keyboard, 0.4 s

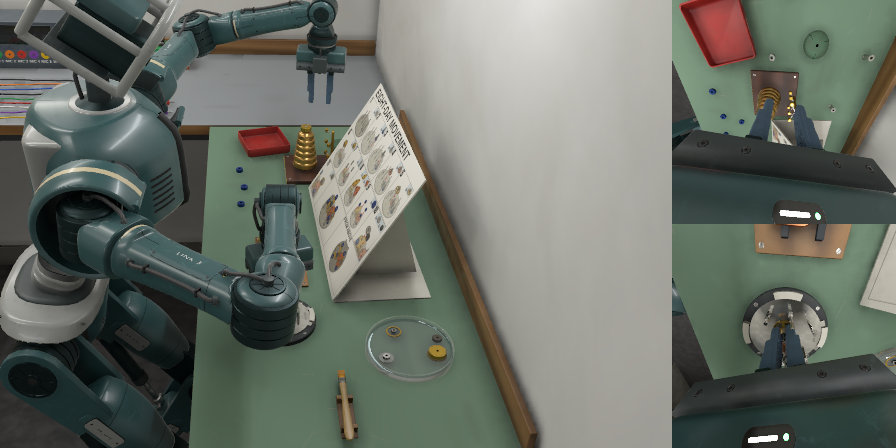R -58 895 1105, 0 100 0, 92 0 39, 8. L 1 762 1706, 1 100 -1, 100 -1 -7, 30. Base. Camera 935, 3 55 84, 100 -5 0

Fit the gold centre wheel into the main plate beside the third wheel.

R> f2 x8
